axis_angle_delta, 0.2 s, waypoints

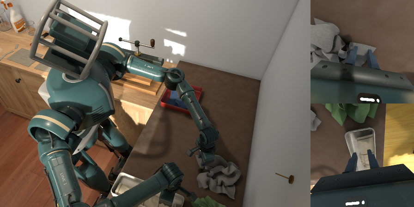R 475 -214 98, -1 0 -100, 1 -100 0, 31. L 570 37 14, 1 1 -100, -53 85 0, 29. Base. Camera 529 -540 1017, -21 63 -75, 95 33 1

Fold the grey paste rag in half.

right position: 0.1 0.0 -0.1; rotation: 0.98 0.14 0.11 0.4
left position: 0.0 0.0 -0.4; rotation: -0.08 0.99 -0.12 0.7
base: 0.0 0.0 0.0
